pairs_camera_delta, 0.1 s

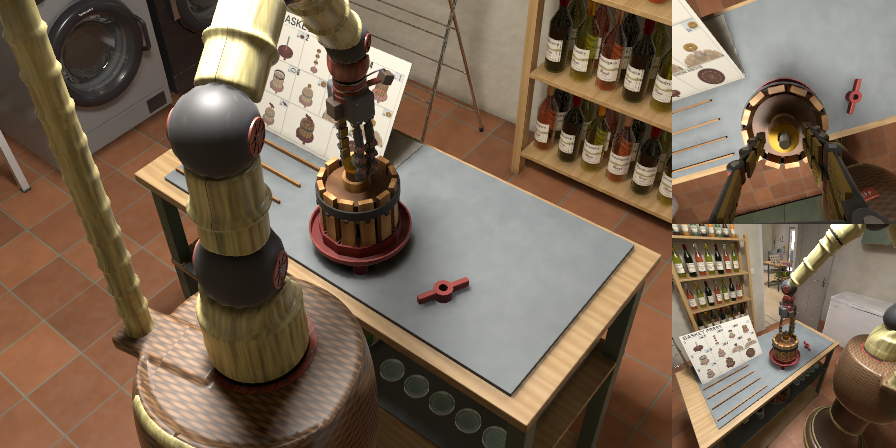R 38 -130 1633, 7 70 71, 55 56 -61, 59. Base. Camera 1315, -7 -70 -71

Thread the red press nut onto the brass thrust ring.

position x=-1 y=-5 z=-5 rotation rx=+0.2 ry=+0.0 rz=+0.0 | base forward=+0 left=+0 turn_left=+0.0
